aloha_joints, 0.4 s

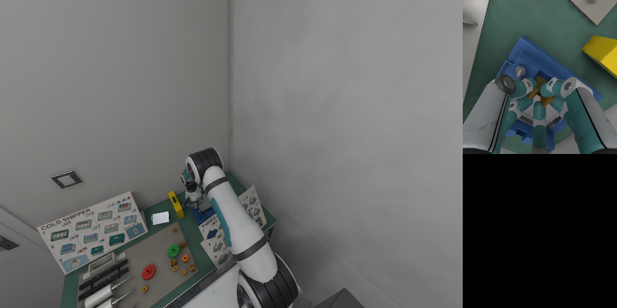R joints 0 56 85 -2 39 19, 659 -9 157, -1 -3 -100, 95 -30 0, 23, tips 0 -21 148, 13 -4 144, 12 17 148, -10 13 147, -16 -6 146. Torso joints 872. Base. Camera 17 138 1033, 67 -44 -60, -55 -83 0
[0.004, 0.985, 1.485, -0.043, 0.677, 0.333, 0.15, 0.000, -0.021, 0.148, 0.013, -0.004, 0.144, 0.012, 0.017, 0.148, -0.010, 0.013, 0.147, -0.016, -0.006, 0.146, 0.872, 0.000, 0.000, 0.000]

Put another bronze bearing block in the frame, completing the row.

[0.006, 0.997, 1.473, -0.048, 0.672, 0.335, 0.05, 0.001, -0.010, 0.143, 0.011, -0.003, 0.143, 0.002, 0.005, 0.141, -0.005, 0.010, 0.144, -0.010, -0.006, 0.143, 0.872, 0.000, 0.000, 0.000]
